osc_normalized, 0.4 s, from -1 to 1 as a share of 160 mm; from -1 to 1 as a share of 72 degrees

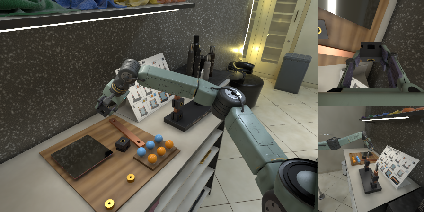R 953 -76 172, 59 6 -80, 76 29 58, 49. Base. Camera 320 401 625, 51 -70 -50, -81 -59 1

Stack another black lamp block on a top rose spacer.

[-0.222, -0.324, 0.156, 0.172, 0.005, -0.213, 0.38, 0.000, 0.000, 0.000]
